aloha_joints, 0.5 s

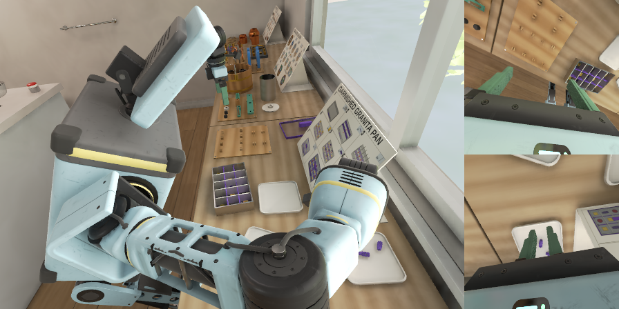R joints 143 47 -119 97 -76 75 55, 541 -291 76, -1 1 -100, 20 98 1, 21. L joints 155 65 -94 121 -64 105 -121, 391 301 257, 1 0 -100, 0 -100 0, 110. Torso joints 339. Base. Camera 254 -605 659, 12 79 -60, 96 -24 -13
[2.712, 1.129, -1.636, 2.115, -1.114, 1.830, -2.104, 1.00, 2.496, 0.829, -2.084, 1.692, -1.331, 1.318, 0.967, 0.19, 0.339, 0.000, 0.000, 0.000]

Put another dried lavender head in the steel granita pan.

[2.712, 1.130, -1.636, 2.115, -1.114, 1.830, -2.104, 1.00, 2.413, 0.740, -2.075, 1.390, -1.299, 1.313, 1.083, 0.19, 0.339, 0.000, 0.000, 0.000]
